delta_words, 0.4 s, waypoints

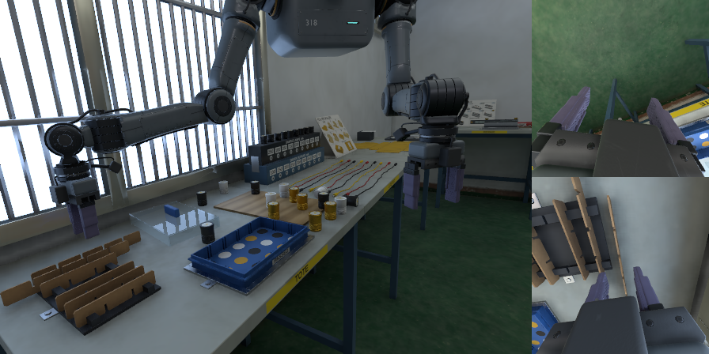R -429 251 622, 0 100 0, -83 0 56, 42. L 341 211 590, 0 100 0, -97 0 -25, 94. Base. Camera 332, -1 24 97, 100 6 0

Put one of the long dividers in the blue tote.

R right 2 down 31 away 2 cw 1 L right 0 B500500500
